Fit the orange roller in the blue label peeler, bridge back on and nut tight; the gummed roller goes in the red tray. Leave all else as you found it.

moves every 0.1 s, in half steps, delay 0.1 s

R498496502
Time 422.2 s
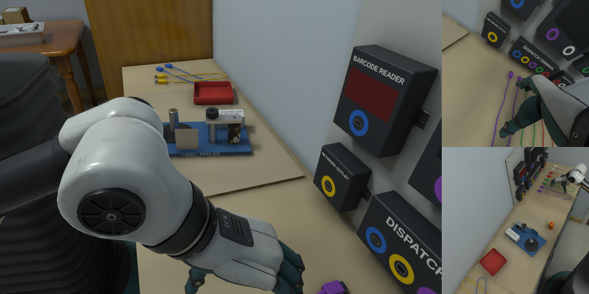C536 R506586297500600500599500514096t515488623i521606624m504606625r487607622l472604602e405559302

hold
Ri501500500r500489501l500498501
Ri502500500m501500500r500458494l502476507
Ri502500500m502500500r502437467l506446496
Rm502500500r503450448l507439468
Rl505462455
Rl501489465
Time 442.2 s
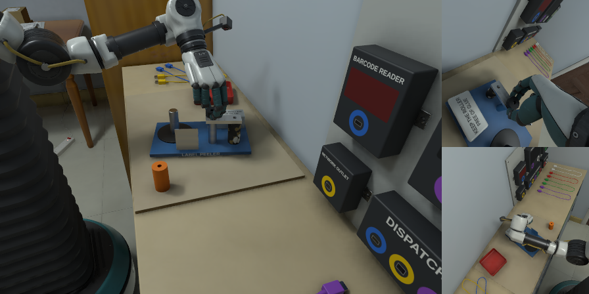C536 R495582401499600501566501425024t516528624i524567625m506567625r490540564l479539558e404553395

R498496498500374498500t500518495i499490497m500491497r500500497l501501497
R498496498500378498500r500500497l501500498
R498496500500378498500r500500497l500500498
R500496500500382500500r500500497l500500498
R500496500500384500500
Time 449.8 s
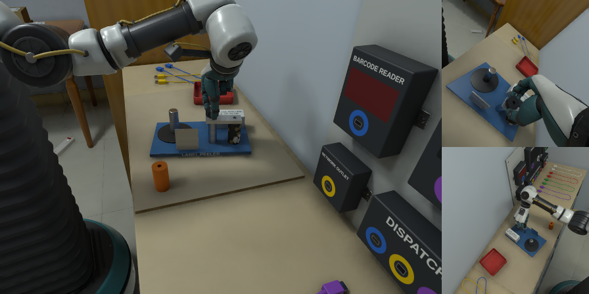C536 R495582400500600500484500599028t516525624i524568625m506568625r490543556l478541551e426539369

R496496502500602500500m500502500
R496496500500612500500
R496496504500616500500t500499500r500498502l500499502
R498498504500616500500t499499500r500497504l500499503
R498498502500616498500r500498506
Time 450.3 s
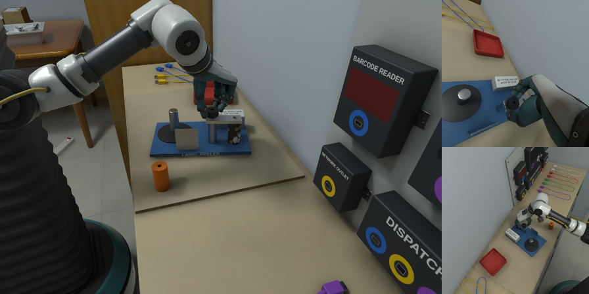C536 R495582400499600500576501564033t516523624i524571625m506571625r490541558l478541553e405558365

R498498502500616498500t499499500l501499505
R498498502498618500500i500501500r500500502
R498498502498620502500r500500502l500499504
R498498502498622502500r500500502
R498496502498624502500r500500502
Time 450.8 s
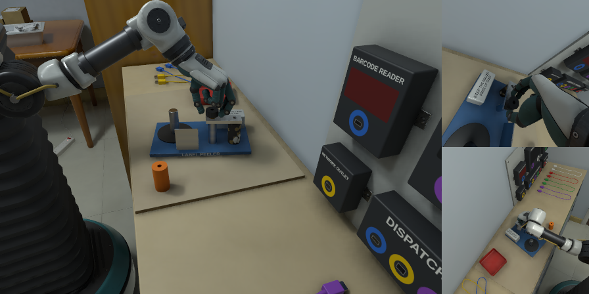C536 R495582400500600501594501466034t515522624i524572625m506571625r490540563l478539559e399559387

R498496504498624502500r500500502l501500501
R498496504496622502500r500500502
R498496502496616502500
R498494500498606500500
R496494498498572500500
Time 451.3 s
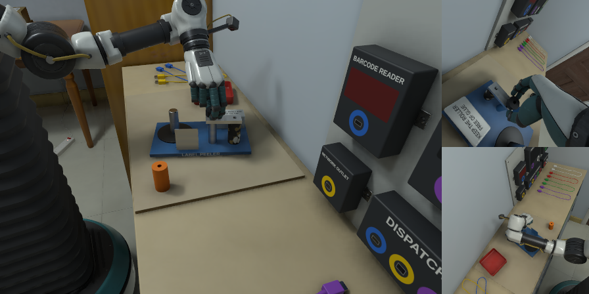C536 R495582401500600500520500402034t515522624i524572625m506571625r490540566l479539560e413543400

hold
hold
R496494502500500500500
hold
hold
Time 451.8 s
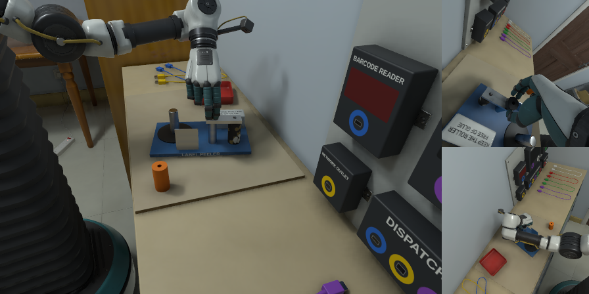C536 R495582400500600499506499400034t515522624i524572625m506571625r490540566l479539560e417538401

hold
Rt500503500i500498500m500497500
Rt500504500i500496500m500496500
Rm500496500
R498498502500492500500t500503500i500496500m500496500
R498498502502458500500t500499500i500496500m500496500
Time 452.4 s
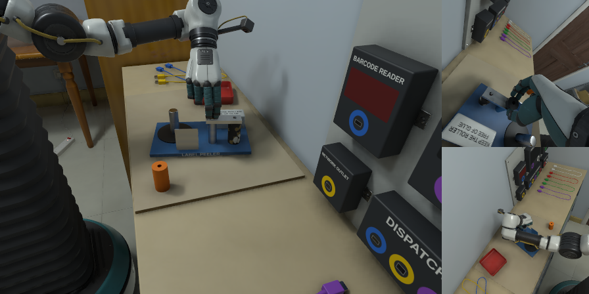C536 R495582400500600500506500400028t515525624i524568625m506568625r490540566l479539560e417538401

R498498502502422500500i500501500m500500501
R496498502500398500500t500507498i499498499m500497498r500500499l500500499
R496496502500384498500t501515496i499494498m500493497r500500497l500500497
R496496500500378498500t501520495i499491498m500491496
R498496500500374498500t500514496i499493498m500492497r500500497l501500497
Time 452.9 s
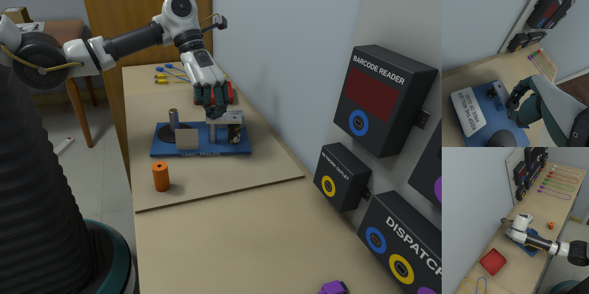C536 R495582401499600501574501433025t516527623i524567625m506566625r490540564l479539558e401556392

R498494500498376500500t500516496i499492498m500491497r500500497l501501498
R498494500500380500500t500517495r500500497l501501498
R500496500500382500500r500500497l500500498
R498496502502384498500r500500497l500500498
R498494502502384500500
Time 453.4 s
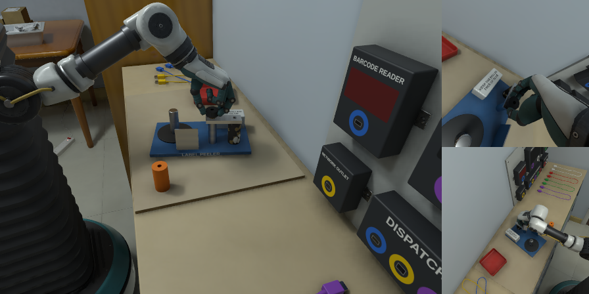C536 R495582400500600499595501532024t516527624i524566625m507566625r490540560l479540554e401561371

R498496502502382500500r500501498l500501498
R498496502500382502500
R498496502500384502500
R498494502502388502500r499501499l500501499
R498494502502402500500
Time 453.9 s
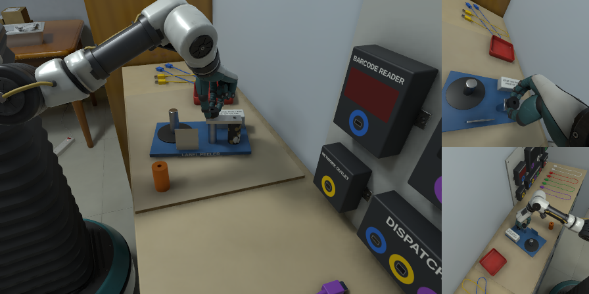C536 R495582400500600499522501598023t516528624i524566625m507566625r491541557l479541552e418547363

R498494502502414500500
R498494502500424500500r500502499
R496494502500446500500
R496494504500474500500
hold
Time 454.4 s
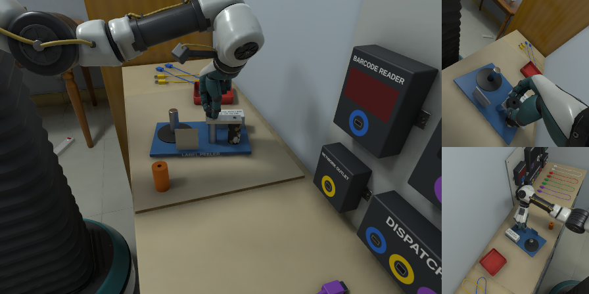C536 R495582400500600500460500591024t516527624i524566625m507566625r490543556l478542551e429533373

hold
Rt500516495i499494498m499492497
R496496502498506502500t500507499i499497500m500497499
R496496502498532502500t500499500i500501500m500501500
R496496502498560500500t500498500i500503500m500503500
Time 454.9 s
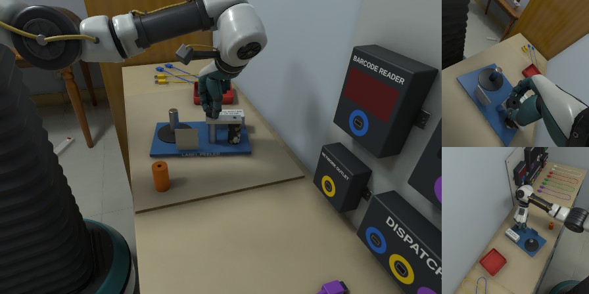C536 R495582400500600500461500592025t516526624i524566625m506566625r490543556l478542551e428535371

R496496502500576500500t500497500i500504500m500504500
R496496500500590500500i500503500
R496498500500602500500i500501500m500501500
R496498500500612500500m500501500r500499502l500499501
R498496504500616498500i500501500m500501500r500497503l500499504
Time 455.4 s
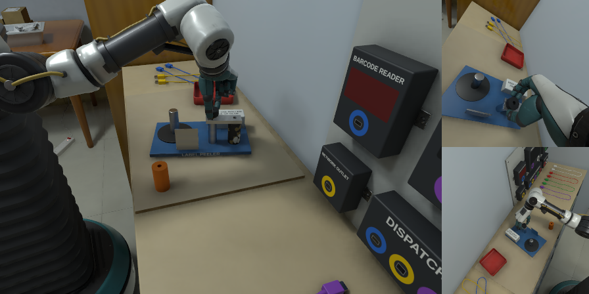C536 R495582400499600499535501594032t516523624i524570625m506570625r490543556l478542551e412553361

R498496504500618498500r500498506l500499503
R498498504500616500500t499499500m500501500r500499504l501499505
R498498502500614500500i500501500l500500503
R498498502498616500500r500500502l500500503
R498498500496620500500r500500502l500500502
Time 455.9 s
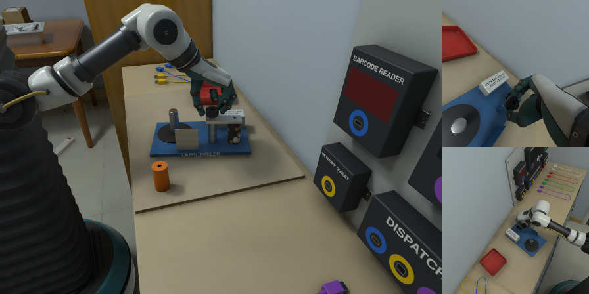C536 R495582400500600501598500519034t515522624i524571625m506571625r490541562l478540557e398561378

R498498502496622502500r500500502
R498496504498624502500r500500502
R498496504498626502500r500500502
R498496502498624500500r500500502l501499501
R498496502498614502500
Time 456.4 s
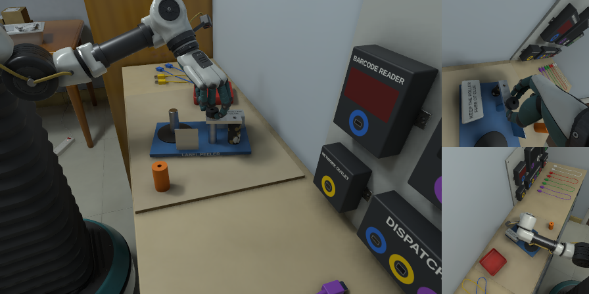C536 R495582401500600501563501422034t515522624i524571625m506572625r490540565l478540559e406551397

R498494502498604502500
R496492500498572500500
R496494498498534500500
hold
hold
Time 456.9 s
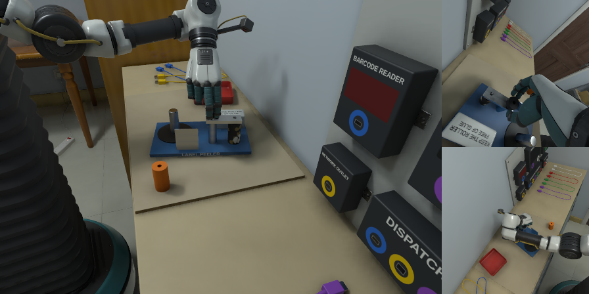C536 R495582400500600500505500400034t515522624i524571625m506572625r490540566l479539560e417538401

hold
R498496504500498500500t500504500i500496500m500495500
hold
Rt500504500m500495500
R496496500500492500500t500504500i500496500m500499500
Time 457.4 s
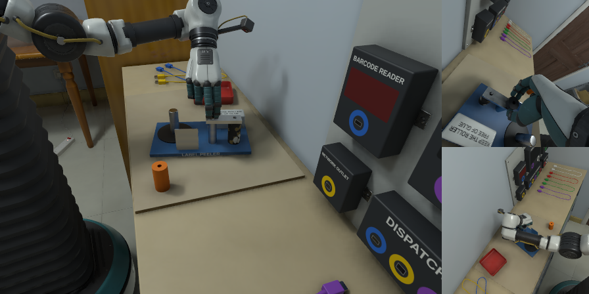C536 R495582401500600500506500400029t515525624i524569625m506568625r490540566l479539560e417538402

R498496500500458500500t500499500i500501500
R498498502500422500500t500507498i499498499m500496498r500500499l500500499
R496498502500398500500t501512497i499495499m500493498r500500497l500500497
R494496499500386500500t501515496i499494499m500492497
R496496498500378500500t500515496i499493499m500491497r500500497l501500497
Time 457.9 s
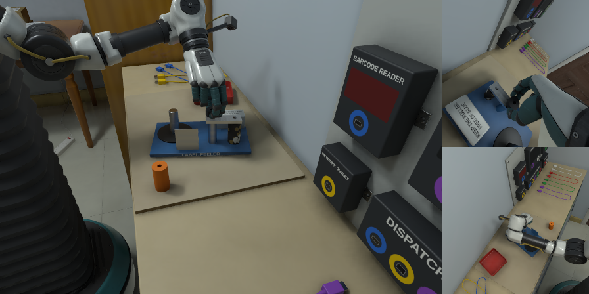C536 R495582401499600500558501418024t516528624i524567625m506567625r490540564l479539558e404553396

R498496498500374498500t499517495i499492498m499490496r500500497l501501497
R498496500500376498500r500500497
R498496500500380500500t498518495i499492498m499490497r500500497l500500498
R498496500500380500500r500500497l500500498
R498496500502384500500
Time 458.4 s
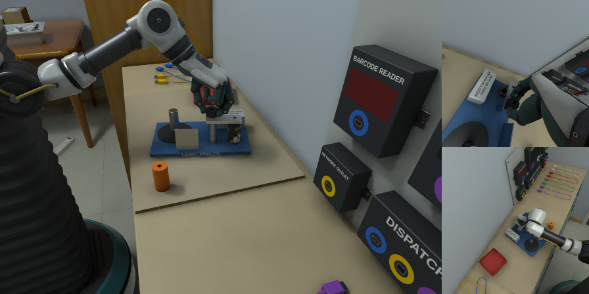C536 R495582401500600499599500513023t517528624i524566625m506566625r490540560l479540554e399561375

R498496500502386500500
R498496500502384502500r499501498l500501499
R500496500500382502500
R500496500502384502500
R500496500502386502500r500502499l500501499
